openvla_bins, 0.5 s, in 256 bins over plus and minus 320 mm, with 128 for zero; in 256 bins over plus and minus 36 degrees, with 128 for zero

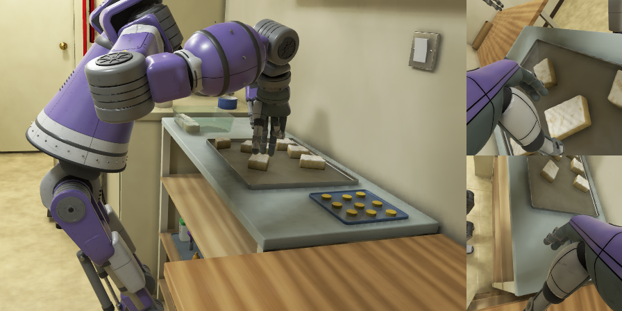R 58 -13 970, -14 99 4, 25 0 97, 96, tips 15 -12 123, 23 106 124, 6 106 125, -10 40 66. L 73 -111 1558, 14 95 28, 2 -28 96, 71, tips 15 -4 124, 24 -89 126, 6 -90 126, -10 -40 66. Base. Camera 441, 7 -95 -29

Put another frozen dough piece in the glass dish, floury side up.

128 128 128 128 128 128 255 128 128 128 128 128 128 128 128 128 128 128 128 131 135 122 125 174 142 188 128 128 128 128 128 128 128 128 128 128 128 128 128 128 128
